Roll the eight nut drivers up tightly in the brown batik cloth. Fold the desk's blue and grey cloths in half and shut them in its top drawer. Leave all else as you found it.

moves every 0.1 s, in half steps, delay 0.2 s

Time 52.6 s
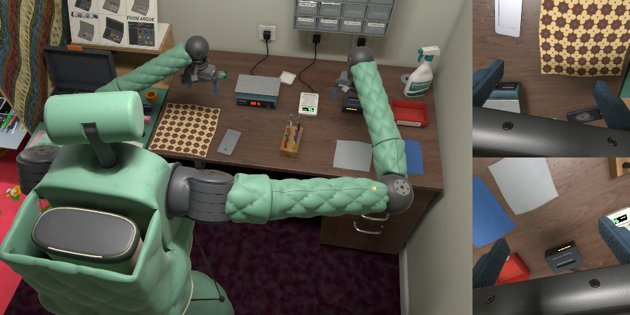C553 R594809544500600500408500539110e598773418 L450813573499600500408500539110e337807545

R509496494 L510498497 B500505501
R506496495 L507498498 B500504501
R505496496500502500500 L506498499501502498500 B499503501
R506496495 L505496496 B499503501
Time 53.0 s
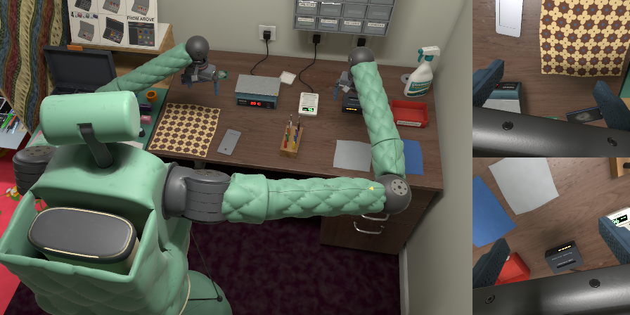C553 R594809544500600500408500539110e596772418 L450813573499600500408500539110e337806545

R505494494 L504496495 B500503501
L502496497
hold
R500498497 L501498498
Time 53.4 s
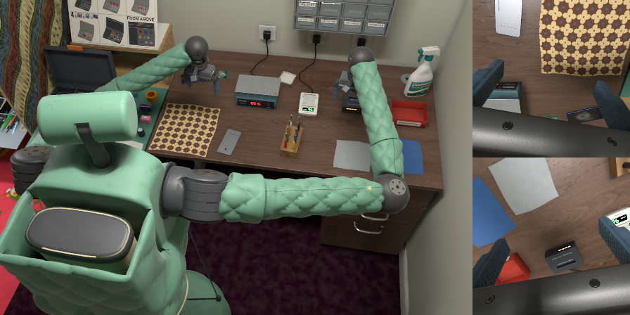C553 R594808544500600500408500539110e595772418 L450813572500600500408500539110e336806545

hold
hold
hold
hold
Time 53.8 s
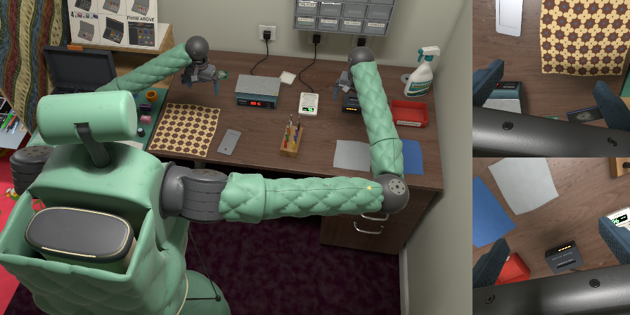C553 R594809544500600500408500539110e595772418 L450813573500600500408500539110e337806545

hold
R498496499
hold
hold
R497496498 L518506486504512491460e497480510
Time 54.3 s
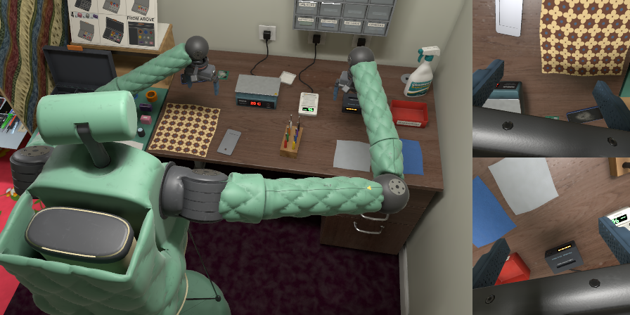C553 R594809544500600500408500539110e595772418 L450813573500600500408500539110e337806545

L541516476509522484460e485460519
L547518471510526480460e484454521
L547518471510526480500e488456519
L547518471510526480460e501482508
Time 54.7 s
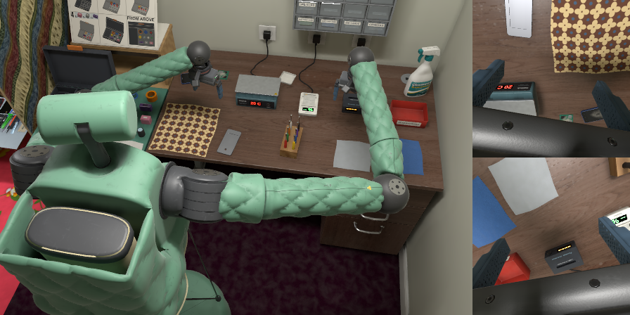C553 R594809544500600500408500539110e595772418 L459817568511599506416507553076e333800548

L549518469510526480460e511512496
L549518469509526479475e513526490
L550518470509526479500e516534485
L547518471510526480500e521548479
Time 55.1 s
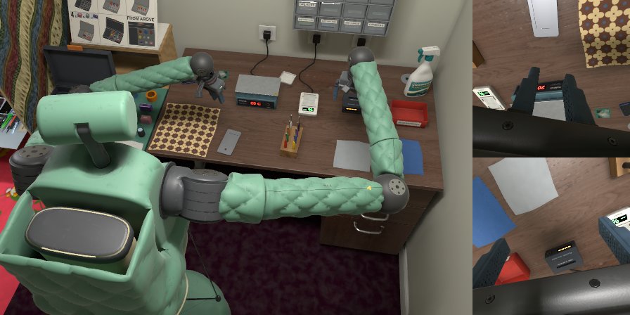C553 R594809544500600500408500539110e595772418 L469821562525596509428513568024e333799548

L549516469510526480500e521548479
L547516468510526480500
L549518469510526480500
L546518469510524480500
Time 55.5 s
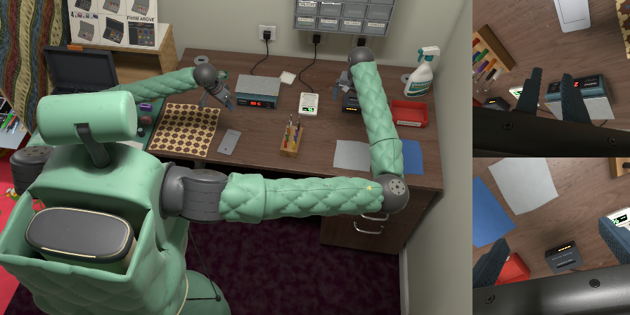C553 R594809544500600500408500539110e595772418 L480825556541591509445517582024e335808544

L547516468510526480500
L547516468510526480500
L546516469510526480500
L547518468510526480500
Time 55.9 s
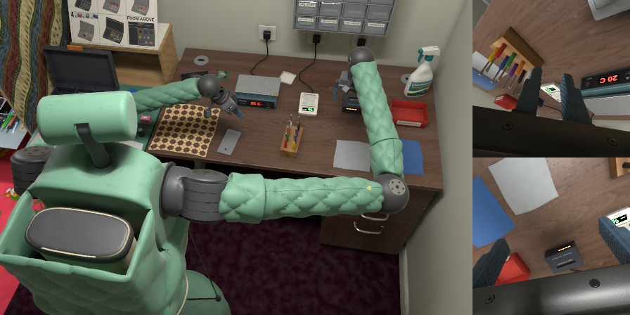C553 R594809544500600500408500539110e595772418 L492830549557582506467516593024e338814541

L547516468510526480500
L545516471510526480500
L541520473510524480500
L536520479509520484500
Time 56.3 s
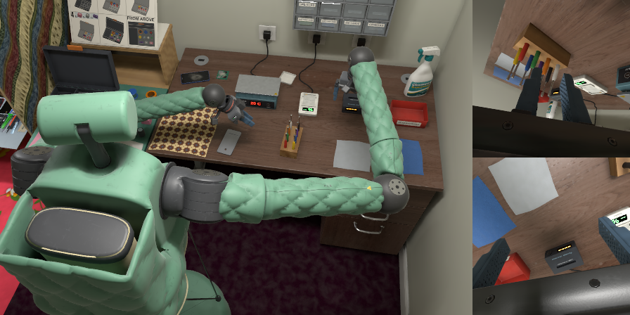C553 R594809544500600500408500539110e595772418 L503835542569573499489512599024e341820537

L533524483508518486500e522510491
L530526487507516488500
L528526489507516488500
L527528488507516488500
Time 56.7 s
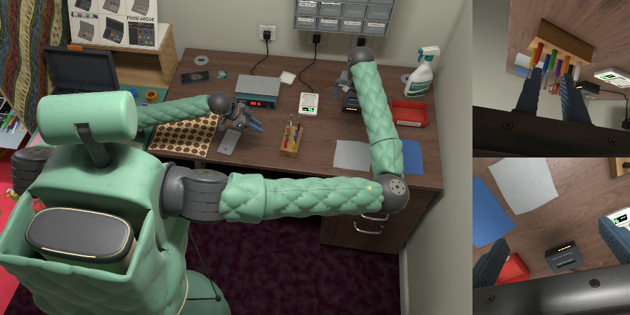C553 R594809544500600500408500539110e595772418 L510840539575566494502507600024e344823535

L526526489507516488500
L526528492504516488500
L523526493506514489500
L512514494505508494500
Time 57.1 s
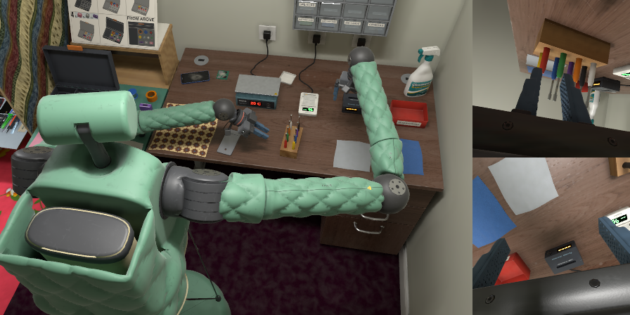C553 R594809544500600500408500539110e595772418 L516847538579559487515502599024e347826533

L504502495
hold
hold
hold
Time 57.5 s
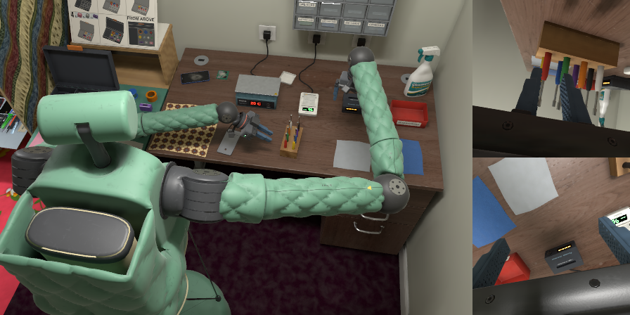C553 R594809544500600500408500539110e595772418 L518849537580558485518500598024e348827532

hold
L497496498
L495494496
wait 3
L511502496
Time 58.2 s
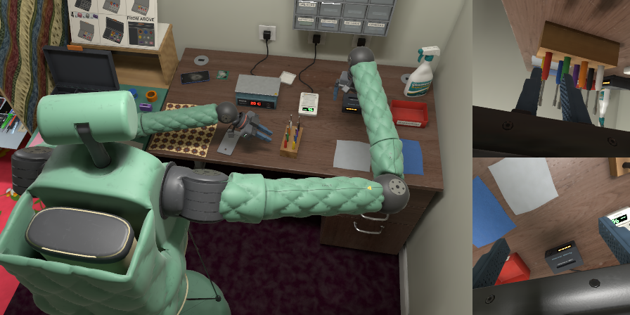C553 R594809544500600500408500539110e595772418 L518849537580558485518500598024e348827532

L522508491498502499500
L527510488
L526510492
L526508492
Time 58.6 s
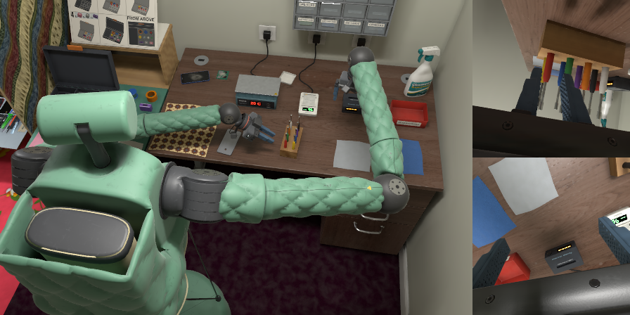C553 R594809544500600500408500539110e595772418 L522851535580557484519500598024e352827531

L523508493
L519506492
L516504492
L514504495
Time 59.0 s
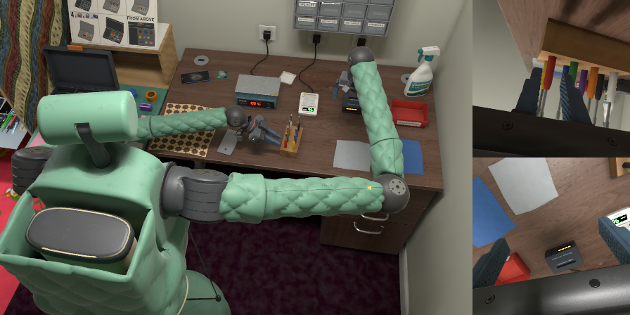C553 R594809544500600500408500539110e595772418 L528853534581557484519500598024e357828530

L514502495
L514502495
L516504495
L516504495
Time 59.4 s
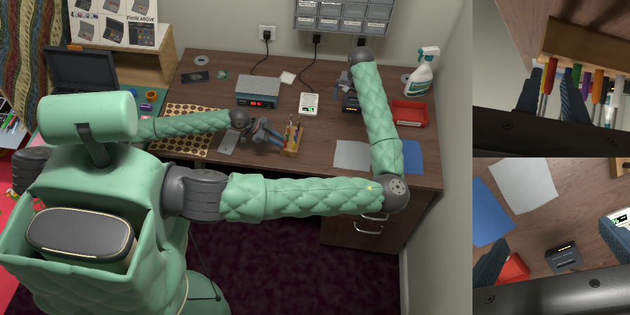C553 R594809544500600500408500539110e595772418 L531855533581557484519500598024e361829529

L512502494
L505500496
hold
hold
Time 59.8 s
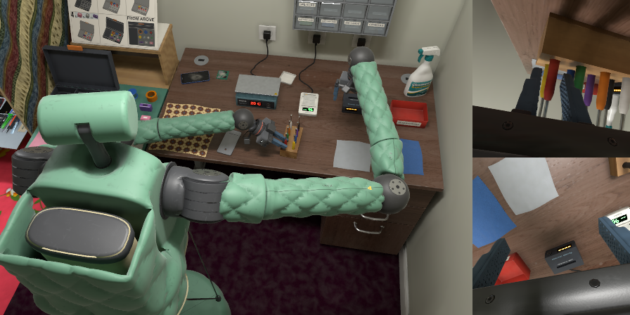C553 R594809544500600500408500539110e595772418 L535856533581557484519500598024e364829528

L498496499500500500476
hold
hold
hold
hold
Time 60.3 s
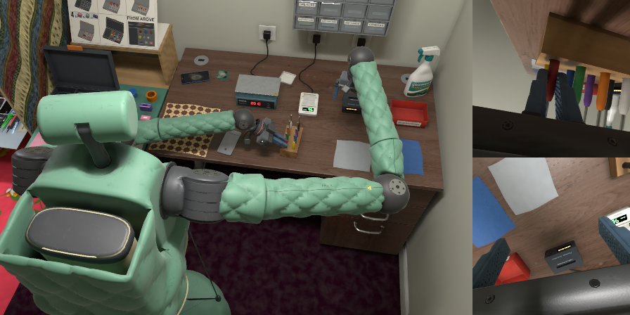C553 R594809544500600500408500539110e595772418 L535856533580557484519500598011e364829528

hold
L497484498
L497474498
L498470499
L498468499
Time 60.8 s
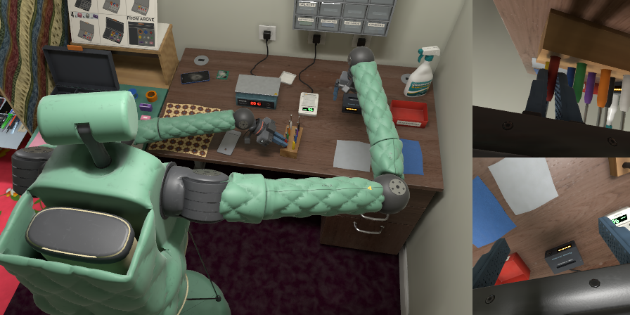C553 R594809544500600500408500539110e595772418 L535854533580557484519500598011e364828529

L498468496
L497468498
L496470499
L490470500
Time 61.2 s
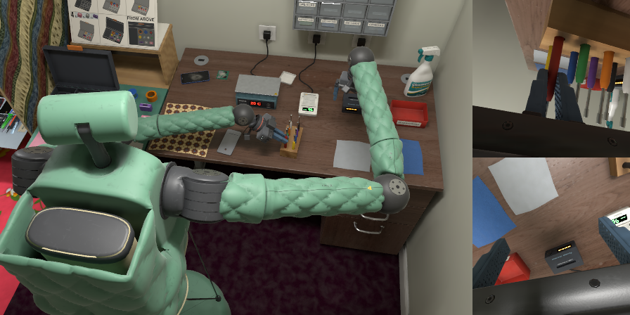C553 R594809544500600500408500539110e595772418 L535848533581557484519500598011e364826530

L482470501e495486514
L475470503
L465474506
L458478506502500501500
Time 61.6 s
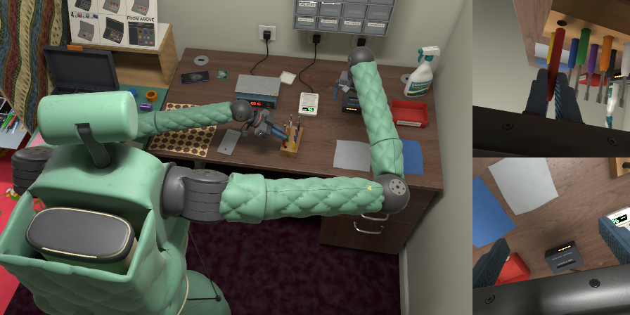C553 R594809544500600500408500539110e595772418 L531842533580557484519500598011e361824533

L450486507502500511500
L441492508504500521500
L434496510506500525500
L430500512505500526500
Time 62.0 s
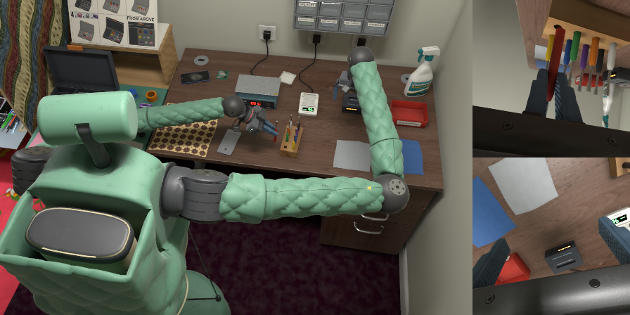C553 R594809544500600500408500539110e595772418 L521839535576564486519500598011e353820537

L429500514505500526500
L428502513505500526500
L428502513505500526500
L430502512503500525500e482456524
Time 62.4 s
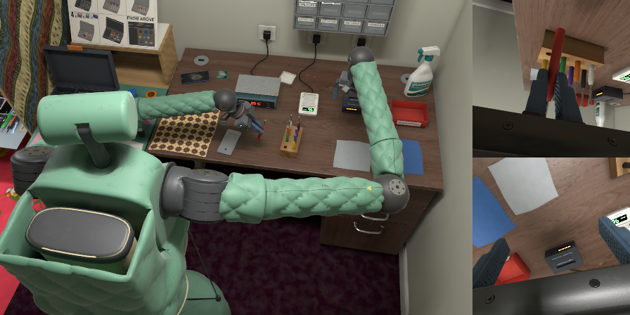C553 R594809544500600500408500539110e595772418 L506840539562578489518499598011e346812542

L430500512503500525500e483456522
L429500511505502526500
L430500512505502526500
L429500514505500526500
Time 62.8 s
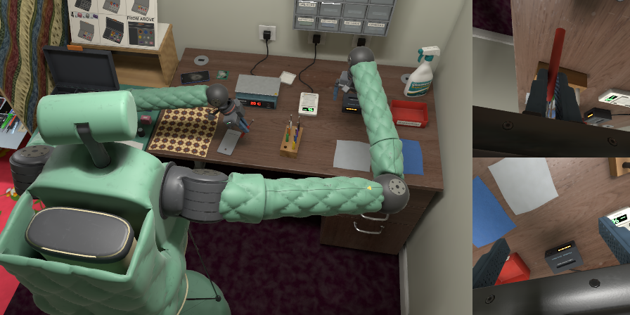C553 R594809544500600500408500539110e595772418 L490841541546589492519500598011e339803547

L429502511505500526500
L430500512505500526500
L432500514503500525500
L430502512503500525500
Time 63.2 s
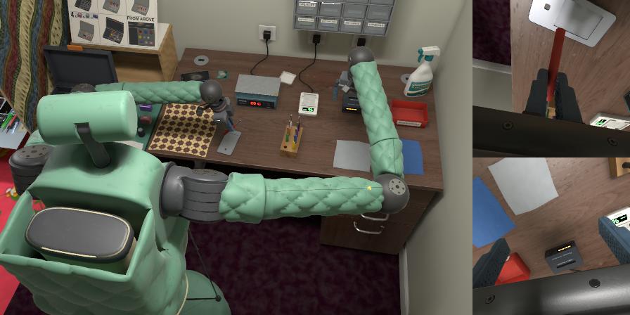C553 R594809544500600500408500539110e595772418 L475842545527596495519500598011e333795550

L428502513505500526500
L428500513505500526500e490464513
L430500512505500526500
L430500512505500526500
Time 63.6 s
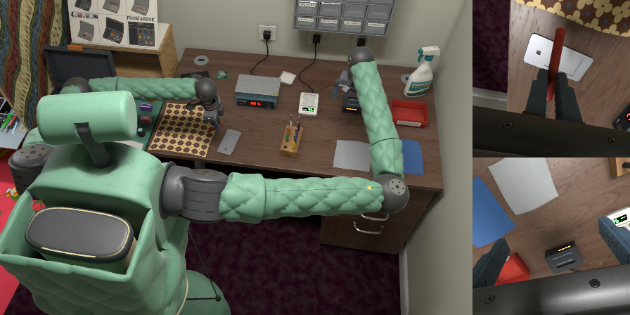C553 R594809544500600500408500539110e595772418 L459843548508600499519500598011e328788552

L430500512505500526500
L429500514505500526500
L430500512503500525500
L429500511503500525500
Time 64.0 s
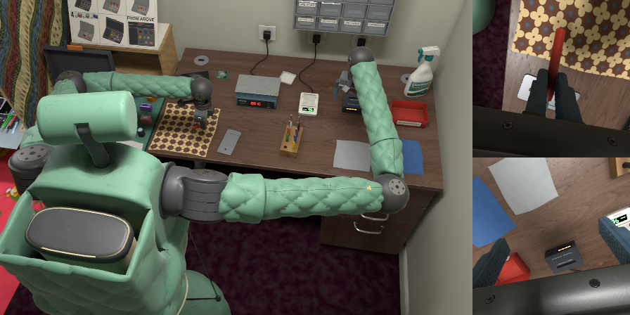C553 R594809544500600500408500539110e595772418 L444843551488599502519500598011e324782554

L429502511505500526500e496464509
L430500512505500526500e502434517
L436502512506500525500e509428517
L439506511506500525500e514434515
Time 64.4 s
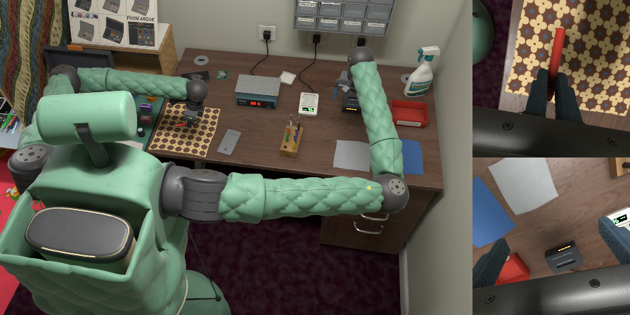C553 R594809544500600500408500539110e595772418 L429844554469595506519500598011e321773556

L447512510503500520500e511462508
L458516509502500514500e511474506
L464522505502500511500e520468507
L469524504503500510500e521480506
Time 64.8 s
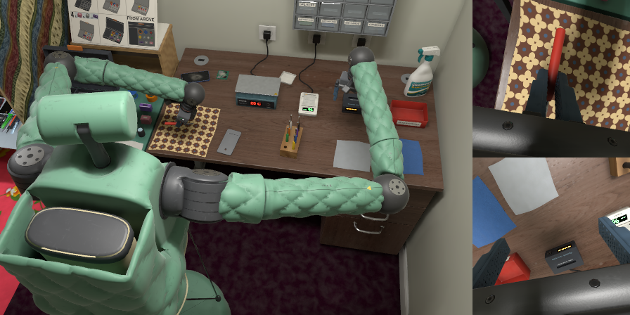C553 R594809544500600500408500539110e595772418 L418847556455589508519500598011e321761558

L470524503502500511500
L470524503502500511500
L470526503503500510500
L472524504503500510500
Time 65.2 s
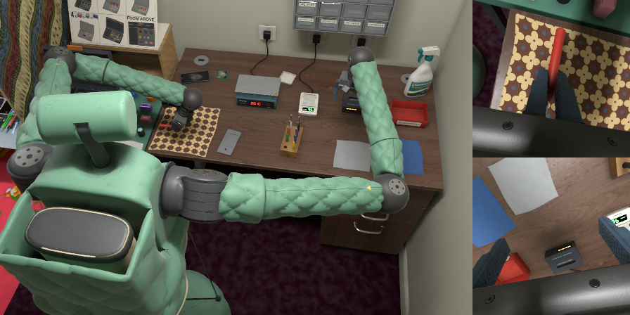C553 R594809544500600500408500539110e595772418 L411854558447584510519500598011e322759558

L482512501502500507500
hold
L498498499
hold
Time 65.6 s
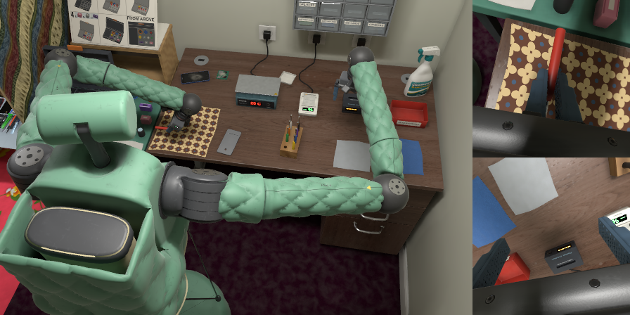C553 R594809544500600500408500539110e595772418 L408857558444582511519500598011e323760558

L498498499
hold
L498500499
L500504500
L500508500
L500508500
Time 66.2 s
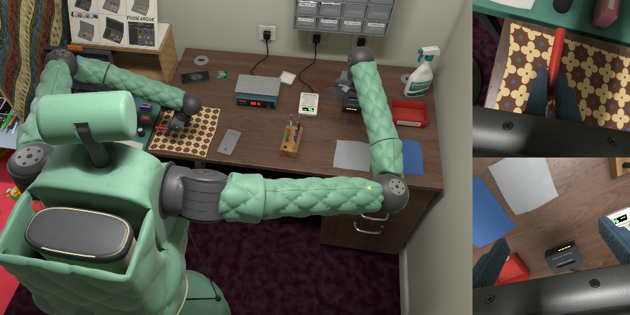C553 R594809544500600500408500539110e595772418 L408858559444582511519500598011e323761558

L500508500
L500508500
L499508502
L499508502
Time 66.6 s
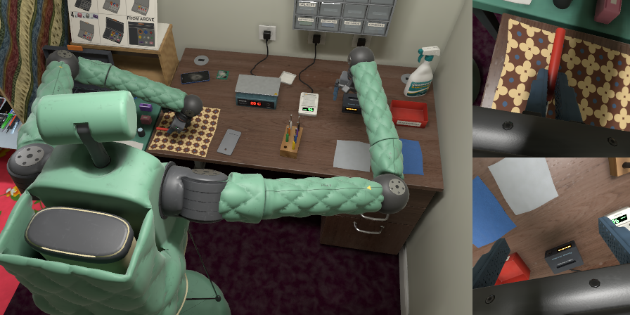C553 R594809544500600500408500539110e595772418 L408860559444582511519500598011e324763558

L499508502
L500508500
L500508500
L499508502
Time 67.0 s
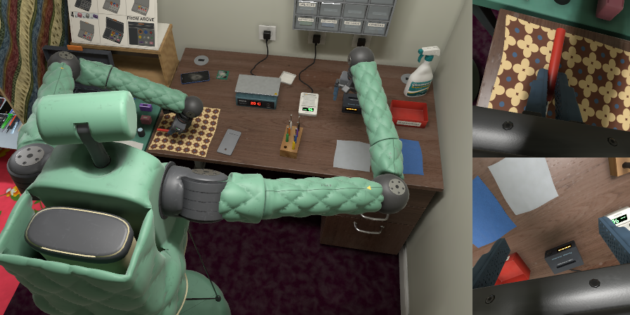C553 R594809544500600500408500539110e595772418 L409862559444582511519500598011e324764558

L499508502
L500508500
L500510500
L500510500
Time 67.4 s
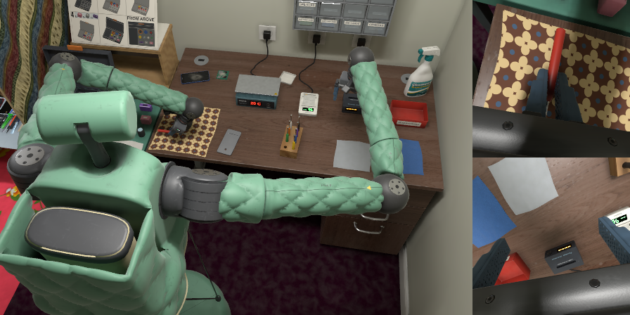C553 R594809544500600500408500539110e595772418 L409865560444582511519500598011e325765558

L500508500
L499506502
L500504500
L498504499
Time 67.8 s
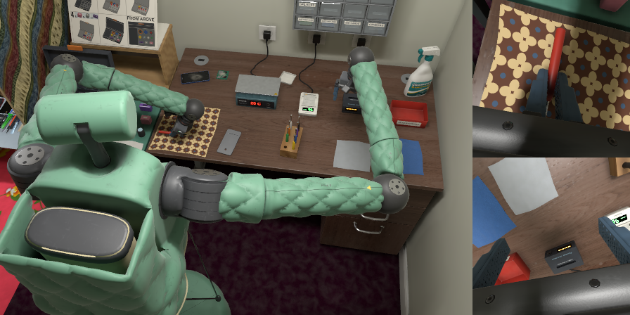C553 R594809544500600500408500539110e595772418 L409867561444582511519500598011e326767558

L498502499
L498502499
L498502499
L498502499
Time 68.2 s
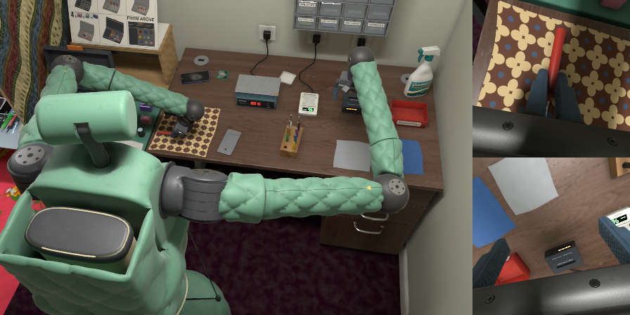C553 R594809544500600500408500539110e595772418 L409869561444582511519500598011e326768558

L498502499
L498502499e516500502
L498502499e516500502
L498502499500498500500e513510500
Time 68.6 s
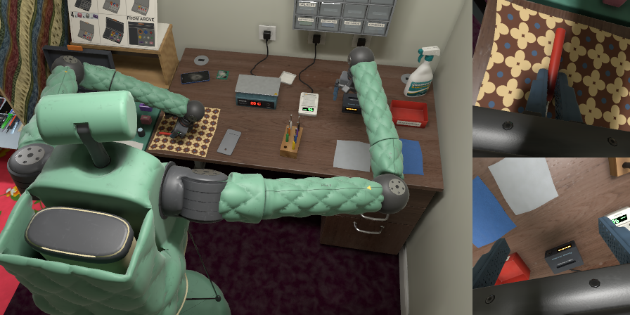C553 R594809544500600500408500539110e595772418 L409870561444582511519500598011e327768558

L498504499
L498504499500500500500
L498502499
L498498499
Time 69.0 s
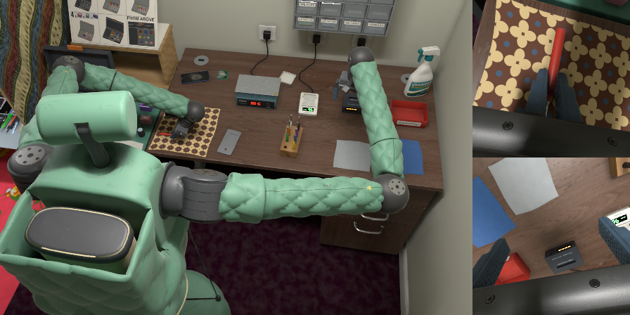C553 R594809544500600500408500539110e595772418 L409871561444582510518500598011e327768558

hold
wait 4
L497498498500500500512
hold
L498496499
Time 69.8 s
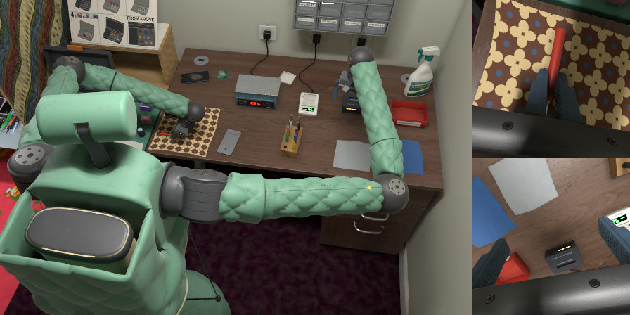C553 R594809544500600500408500539110e595772418 L409871561443582510518500598011e327768558

hold
hold
hold
hold
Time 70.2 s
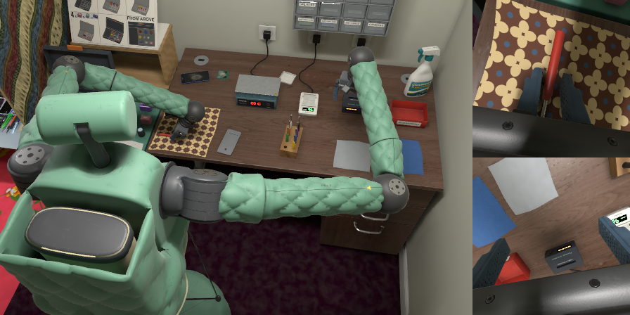C553 R594809544500600500408500539110e595772418 L409871561443582510518500598023e327768558

hold
L498496499
L498492499
L498486499
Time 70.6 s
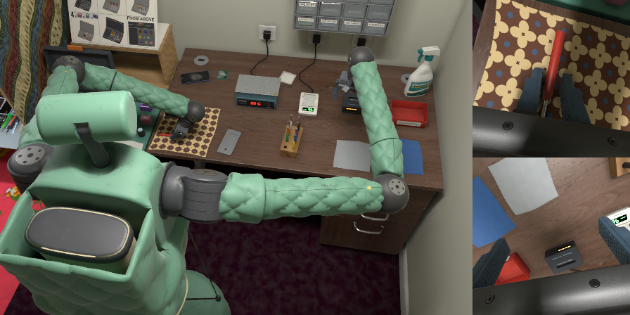C553 R594809544500600500408500539110e595772418 L409870561443582510518500598023e327768558

L498484499
L498484499
L500478497
L502470497
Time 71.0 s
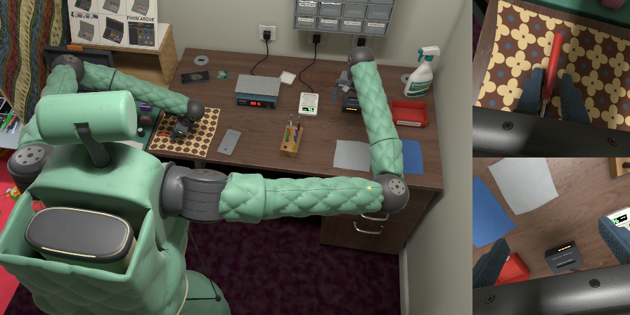C553 R594809544500600500408500539110e595772418 L410868561443582510518500598023e327767558

L505466496
L502468497
L500480497
L498492499
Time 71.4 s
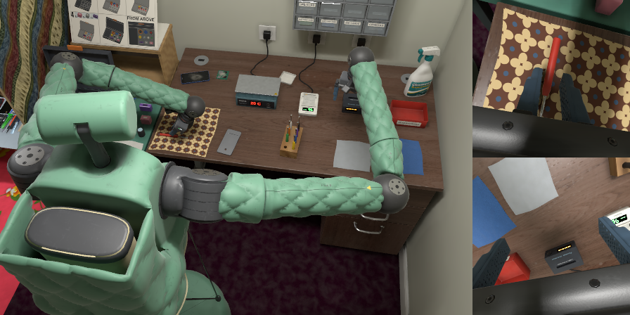C553 R594809544500600500408500539110e595772418 L411861560444582510518500598023e326764558

hold
hold
L515482496499500494500
L533466493498500486500
L540458490498500483500
